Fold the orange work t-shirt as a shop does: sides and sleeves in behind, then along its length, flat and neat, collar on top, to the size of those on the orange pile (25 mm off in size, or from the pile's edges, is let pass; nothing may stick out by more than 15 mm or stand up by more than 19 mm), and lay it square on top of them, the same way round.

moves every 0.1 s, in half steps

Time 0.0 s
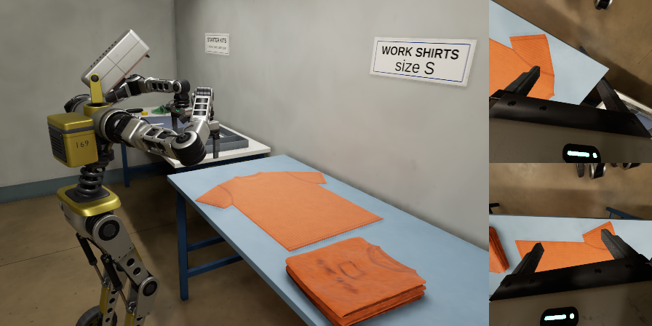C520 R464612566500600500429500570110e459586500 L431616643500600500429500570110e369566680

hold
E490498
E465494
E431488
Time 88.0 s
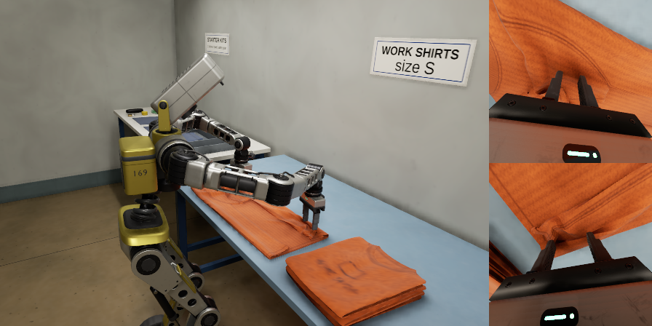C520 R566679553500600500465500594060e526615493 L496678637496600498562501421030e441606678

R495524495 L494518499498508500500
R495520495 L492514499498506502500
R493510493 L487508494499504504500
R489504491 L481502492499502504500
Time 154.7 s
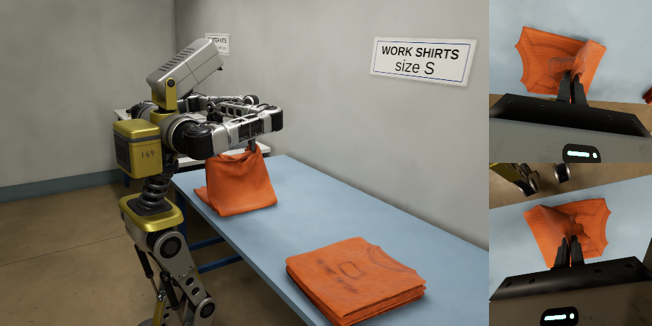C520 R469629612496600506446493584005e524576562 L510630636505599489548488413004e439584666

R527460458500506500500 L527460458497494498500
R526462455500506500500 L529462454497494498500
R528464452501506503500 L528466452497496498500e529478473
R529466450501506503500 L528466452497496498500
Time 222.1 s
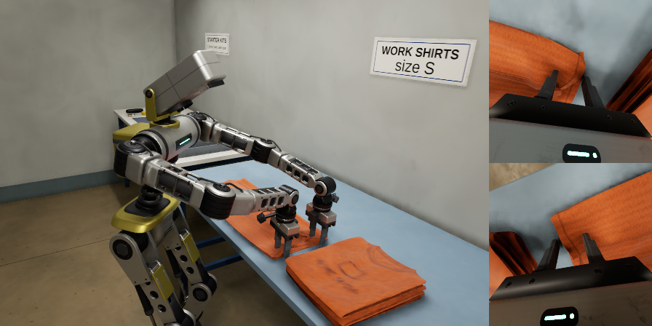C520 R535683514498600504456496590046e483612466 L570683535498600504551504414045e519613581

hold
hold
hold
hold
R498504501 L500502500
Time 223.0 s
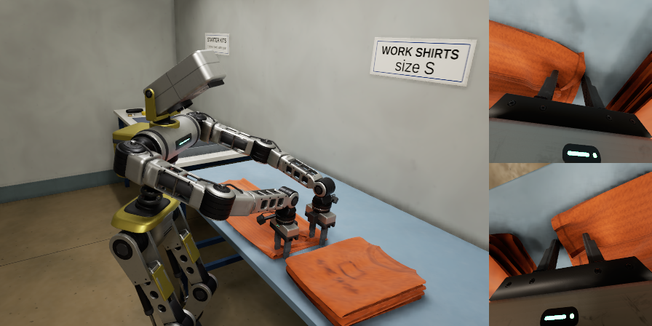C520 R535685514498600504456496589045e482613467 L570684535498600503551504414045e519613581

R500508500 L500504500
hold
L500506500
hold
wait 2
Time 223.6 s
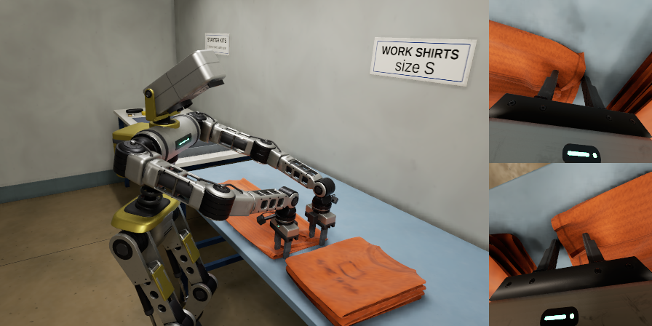C520 R535685514498600504456495589045e482613467 L570685535498600503551504414045e519613581

R500508500500498500497 L500504500500502500497
R499508503 L499506503
R496506506 L498506505500500500497
R495506509 L497506508
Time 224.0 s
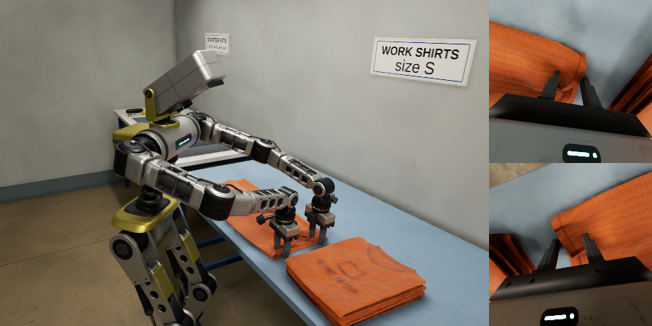C520 R534685515498600505455495589042e482613467 L569685536498600504550504414039e519614582

R495506509 L497506508500500500497
R495506509498500501497 L495506509
R495508509 L495506509500500500497
R495508509499500498497 L496506511
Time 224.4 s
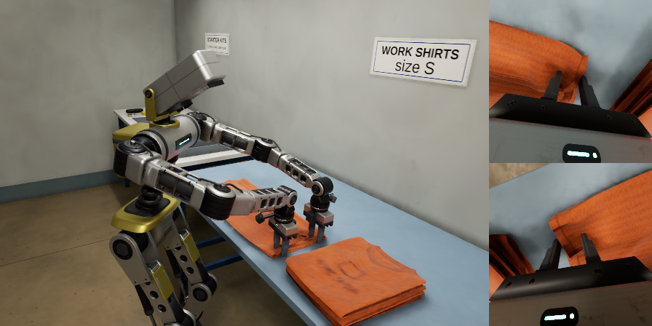C520 R534685517498600504455495589036e483613468 L568685537498600504550504414033e520614585

R496508511 L496508511498500501497
R495508509498500501497 L494508511
R493508509 L494508511501498502497
R496508506500500500497
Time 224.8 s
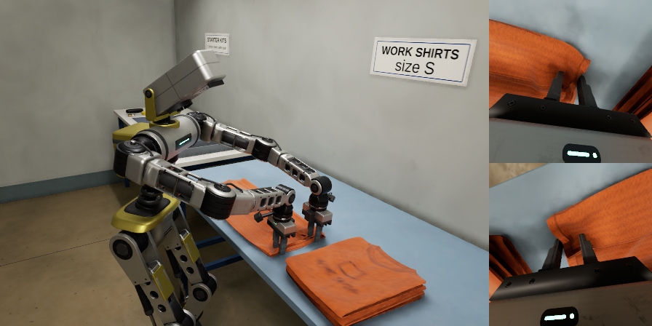C520 R533685518498600504455496589030e483613468 L567685539498600503551504414027e521614589

R498508505 L497508503500500500497
R499508503500500500497 L499506503
L501506502500500500497
R500508500498500501497
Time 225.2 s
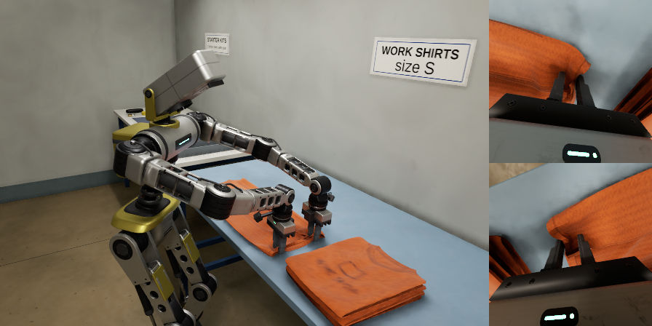C520 R532685519498600504455496589025e483613468 L567685539498600504550504414021e521614590

L500506500500500500497
R499508498500500500497
L500506500500500500497
R499508498500500500497
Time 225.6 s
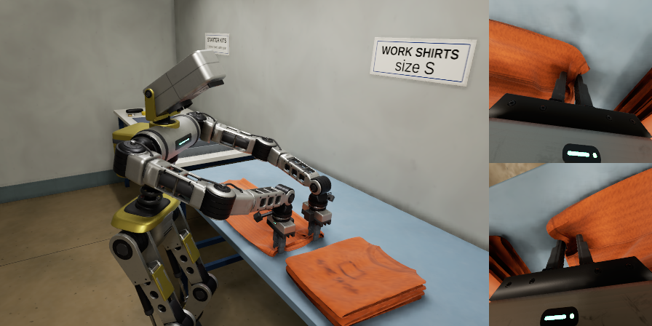C520 R532685519498600504455495589021e483613468 L567685540498600504550504414016e521614590

L502506499500500500497
R500508500498500501497
L502506499498500501497
R501508497498500501497
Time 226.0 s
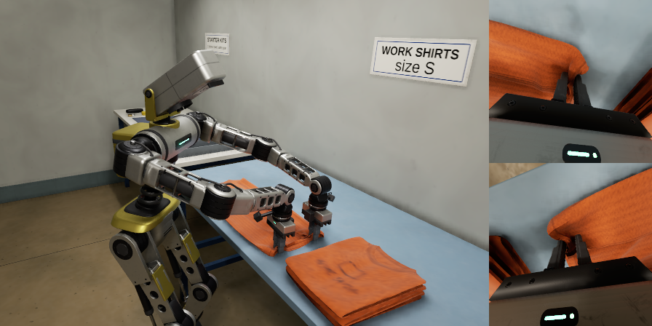C520 R532685519498600504455496589018e483613468 L567684539498600503550504414012e521614589

L500506500500500500497
R499508498500500500497
L500506500500500500497
R499510498500500500497
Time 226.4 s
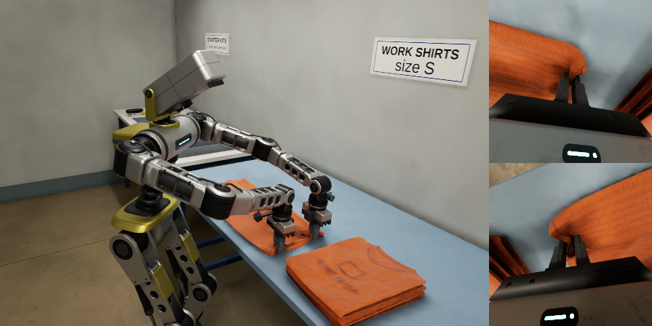C520 R532684519498600504455495589015e483613468 L567684540498600504550504414008e521614590

hold
R501510497498500501497
L502506499500500500497
R499510498498500501497
hold
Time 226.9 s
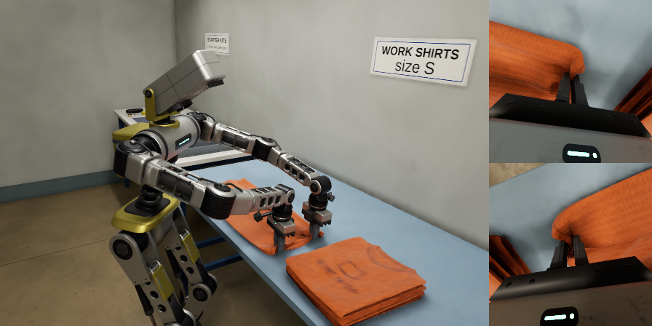C520 R532684519498600504455496589013e483613468 L567684539498600504550504414006e521614589

R499510498500500500497 L500506500
hold
R499510498498500501497 L500506500500500500507
R499510498499500503494 L500506500500500500490
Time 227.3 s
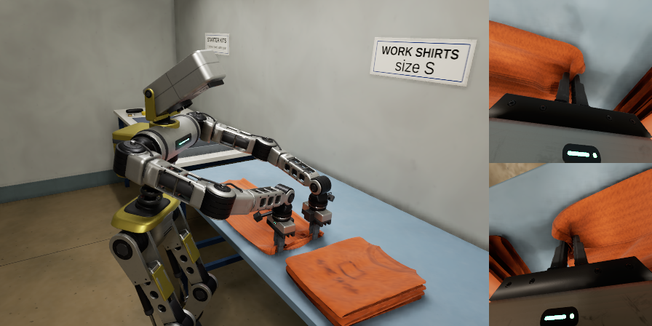C520 R532684519498600504455496589008e483613468 L567684539498600504550504414006e521614590

R499510498501500502494
R499510498500500500500
hold
hold
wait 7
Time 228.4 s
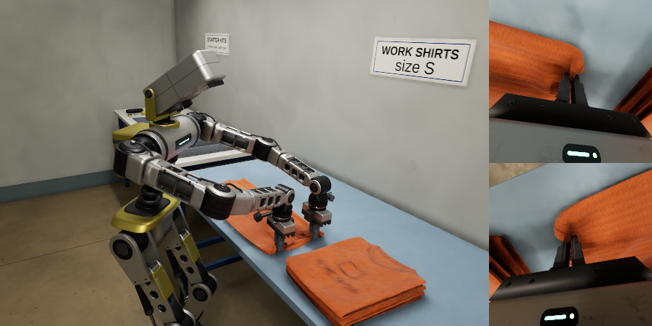C520 R532684519498600504455495589006e483613468 L567684539498600504550504414005e521614590

R498500501498500501500 L500496500498500501500
R498488501 L499486503497498499500
R498478505497500499490 L500476504497498497500
R496470506497500499500 L498470505495500498500
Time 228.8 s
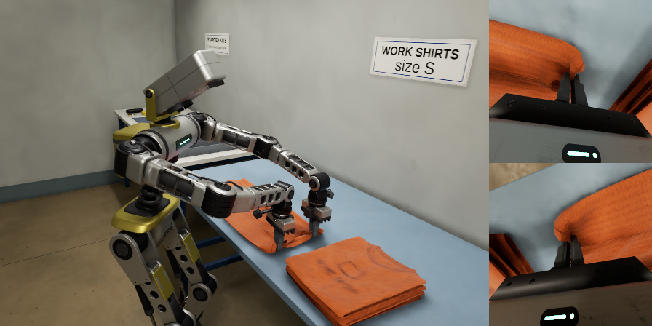C520 R532681519499600503455497589004e483611468 L567681540499600501551502414005e522613593

R496468506497500499500 L496468506495500498500
R495466509497500499500 L495466509495500498500
R492466512497498499500 L495464513495500498500
R490464517497500497500 L492464517495500498500
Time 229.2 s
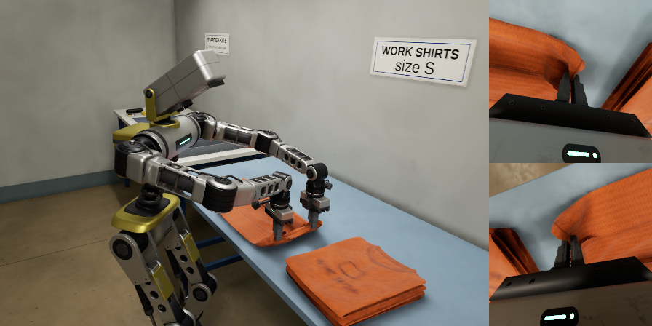C520 R531674522500600501455499589004e484607467 L566673542501600497551497414005e523610601

R488466523495500498500 L487466521494500496500
R485466526 L485468526494500496500
R482470529497500499500 L483470531494500496500
R481474532497500497500 L481474532495500498500
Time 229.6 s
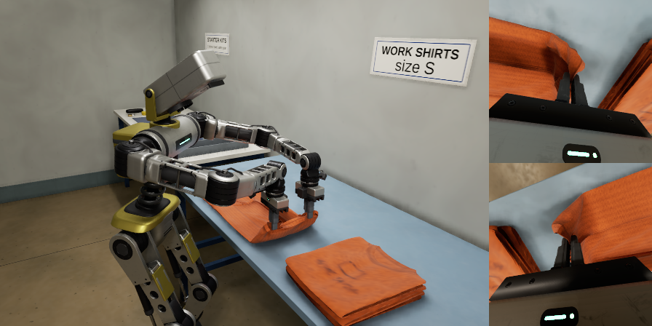C520 R527667527501600498455503589004e485603469 L562666548505600493550491414005e523608613

R479480537 L478480535493500499500
R476486541496498500500 L475486539492500497500e486492563
R474492542495498498500 L474494542494500496500e483492562
R475496543 L475496543494500496500
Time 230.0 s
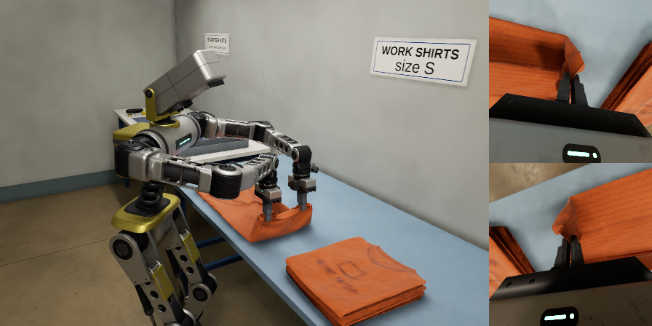C520 R522664536503600495454506588004e488601475 L557663557507599488550486415005e520606626

R475500543497500499500 L473500544492500497500
R473502544495500498500 L473502544492500497500
R473504544 L473504544494500496500
R475504543497500497500 L475504543494500496500
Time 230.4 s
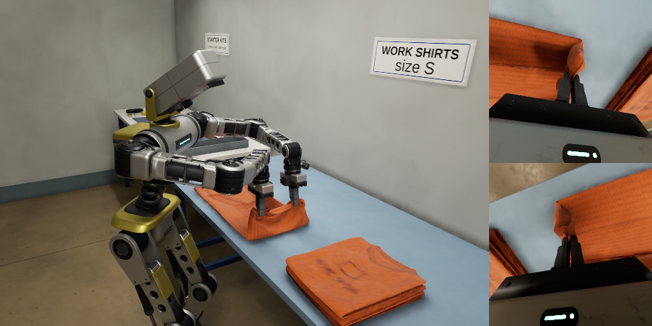C520 R516664546504600492454509588004e489601482 L551664567511598483549480415005e514606639

R474504542497500497500 L477504543492500497500
R474504542495498498500 L474504542493500499500
R476504541 L475504539495500498500
R478502540497500499500 L477504538494500496500
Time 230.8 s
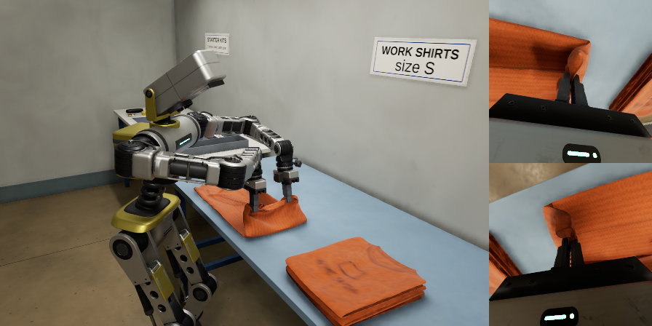C520 R511665555506599489453512588004e491602491 L546665576513597478549475417005e506605650

R479502537497500499500 L479502537494500496500
R478502535497500497500 L478502535495500498500
R481502532497500497500 L479502533495500498500
R482502529 L483500531495498498500
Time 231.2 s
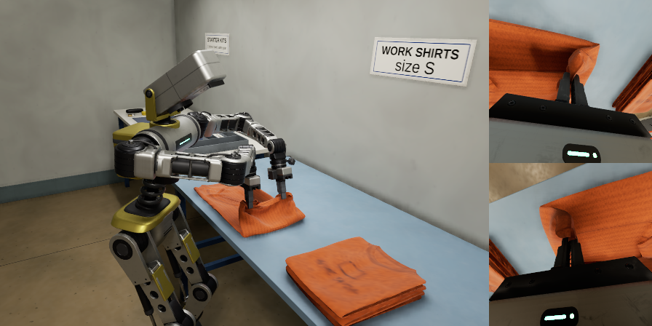C520 R507665563507599487454515587004e491602499 L541665583515595474548470418005e498603659

R484502529497498499500 L484500529495498498500
R483500527 L485502526495500498500
R486500523497500499500 L486502523497500497500
R489500520 L488500518497500497500
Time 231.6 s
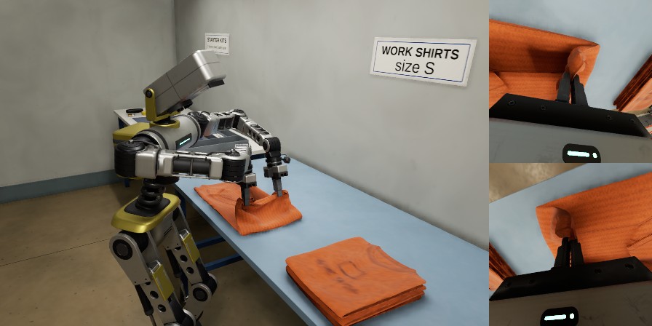C520 R503665568508599485453517587004e490602505 L538665589517594471548466419005e491601664

R492500512 L494500511
hold
hold
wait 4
R501500497 L501500497 B500500501
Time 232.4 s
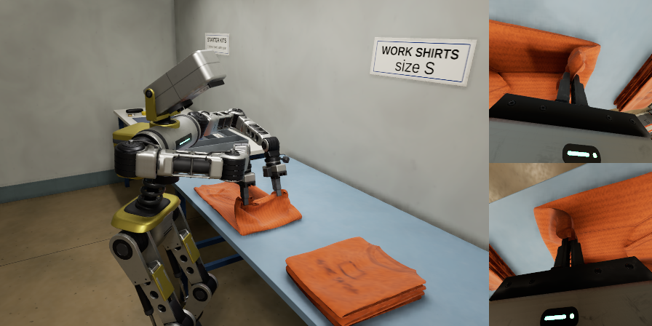C520 R503665569508599485453517587004e490602506 L538665590517594470548466419005e489600665

B500500502
B500500503
L501500497500502500500 B500500504
R501500497500502500500 B500500505
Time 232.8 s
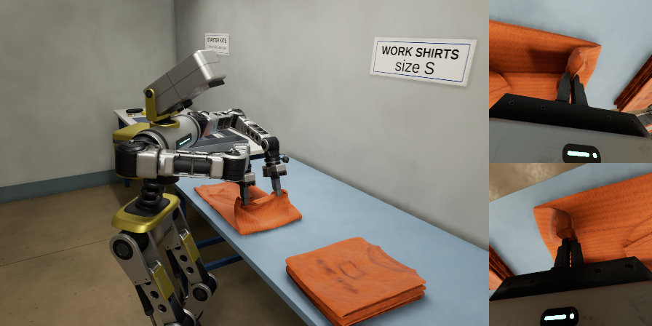C520 R503665570508599485452517586004e491602507 L537665590517594471548466419005e489601666

R500500496 L502500495 B500500506
R500500494500502500500 L503500492500502500500 B500500507
R501500493 L503500490 B500500507
R503500492499502498500 L503500490500502500500 B500500508
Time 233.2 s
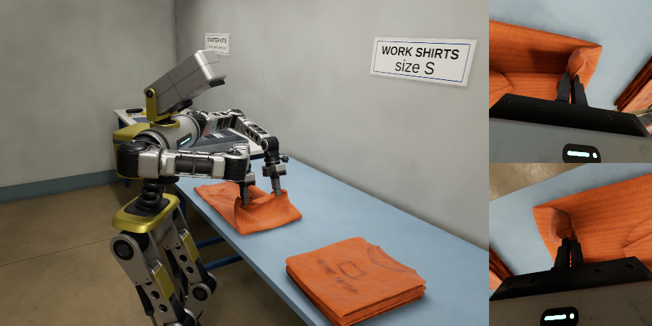C520 R502665570508599485452517586004e492602507 L537665591517594471549466420005e488601666

R503500492500504500500 L504500488 B500500509
R501500491498504501500 L506500487497504499500 B500500510
R501500491498504501500 L506500487 B500500511
R503500490500504500500 L505500485500504500500 B500500512
